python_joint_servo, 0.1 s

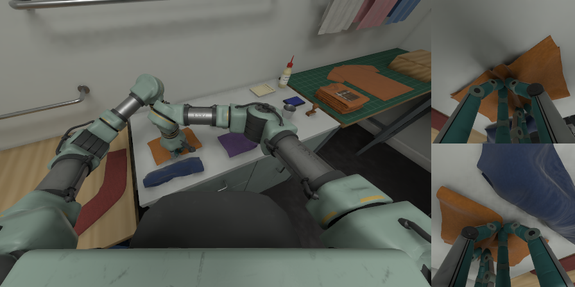R joints 78 -9 -89 80 -143 104 118, 461 168 436, 14 8 -99, -47 88 0, 3, tips 0 -13 147, 7 6 147, -5 2 148. L joints 64 30 -55 77 123 -137 -151, 548 215 437, -14 -9 -99, 48 -88 1, 1, tips 0 12 148, 5 -4 147, -6 -4 149. Torso joints 326. Base. Head 0 52. Camera 101 2 953, 62 0 -79, 0 -100 0
right.servo_j([1.357, -0.161, -1.553, 1.391, -2.503, 1.816, 2.060])
right.gripper.move(0.003)
right.move_thumb(0.000, -0.013, 0.147)
right.move_index(0.007, 0.006, 0.147)
right.move_middle(-0.005, 0.002, 0.148)
left.servo_j([1.109, 0.517, -0.953, 1.347, 2.145, -2.390, -2.628])
left.gripper.move(0.001)
left.move_thumb(0.000, 0.012, 0.148)
left.move_index(0.005, -0.004, 0.147)
left.move_middle(-0.006, -0.004, 0.149)
torso.move(0.326)
base.move(0.000, 0.000, 0.000)
head.move(-0.002, 0.902)

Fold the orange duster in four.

right.servo_j([1.356, -0.160, -1.555, 1.390, -2.501, 1.817, 2.059])
right.gripper.move(0.011)
right.move_thumb(0.000, 0.005, 0.137)
right.move_index(-0.014, -0.008, 0.131)
right.move_middle(0.017, -0.010, 0.131)
left.servo_j([1.108, 0.515, -0.953, 1.343, 2.144, -2.389, -2.630])
left.gripper.move(0.016)
left.move_thumb(0.000, -0.008, 0.137)
left.move_index(-0.017, 0.009, 0.130)
left.move_middle(0.018, 0.010, 0.130)
